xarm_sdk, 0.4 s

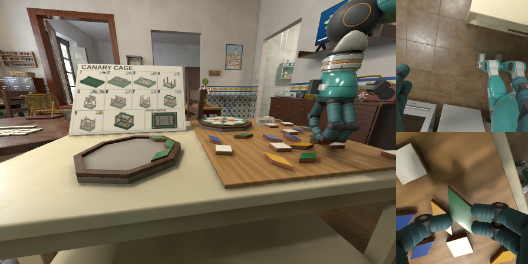R 389 -406 48, 1 1 -100, -83 56 0, 20, tips 0 -20 130, 12 18 131, -12 18 131. L 289 356 268, 0 0 -100, 0 -100 0, 126, tips 0 75 145, 12 -74 147, -12 -74 147. Base. Head -19 16. Camera 181 -30 155, 91 -31 -27, -32 -95 0
right.set_servo_cartesian([388.9, -405.9, 47.6, -179.7, 0.6, -123.9])
right.set_gripper_position(138)
right.move_thumb(0.0, -19.6, 129.7)
right.move_index(11.5, 17.9, 130.7)
right.move_middle(-11.5, 17.9, 130.6)
left.set_servo_cartesian([289.2, 356.5, 268.2, 179.8, 0.2, 0.0])
left.set_gripper_position(850)
left.move_thumb(0.0, 75.1, 145.4)
left.move_index(11.5, -74.0, 146.6)
left.move_middle(-11.5, -74.0, 146.6)
base.move(0.0, 0.0, 0.0)
head.move(-18.6, 15.9)

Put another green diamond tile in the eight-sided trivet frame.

right.set_servo_cartesian([435.6, -321.4, 48.7, -180.2, 0.4, -121.6])
right.set_gripper_position(40)
right.move_thumb(0.0, -13.6, 126.7)
right.move_index(11.5, 13.0, 128.5)
right.move_middle(-11.5, 14.1, 129.3)
left.set_servo_cartesian([289.3, 356.5, 268.2, 179.7, 0.2, 0.0])
base.move(0.1, 0.0, 0.0)
head.move(-18.5, 15.9)
